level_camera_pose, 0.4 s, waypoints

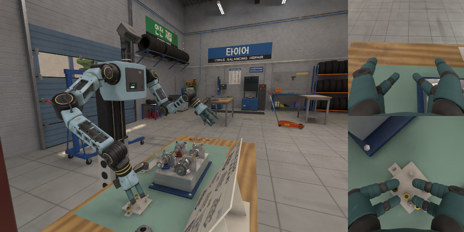R -147 442 636, 31 94 15, 43 0 -90, 20, tips 19 -18 109, 19 18 109, -19 18 109, -19 -18 109. L 237 218 1057, 66 71 -26, -38 2 -92, 112, tips 19 66 131, 19 -66 131, -19 -22 132, -19 23 131. Base. Camera 463, 0 17 99, 100 1 0
R463611409531594515543500410020t500500500i500500500m500500500r500500500 L559554514566571474462502408112t500500500i500500500m500500500r500500500 B500500500

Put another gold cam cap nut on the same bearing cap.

R463614409530594517551500414021r500500499 L559555514566571474462502408112t500500499
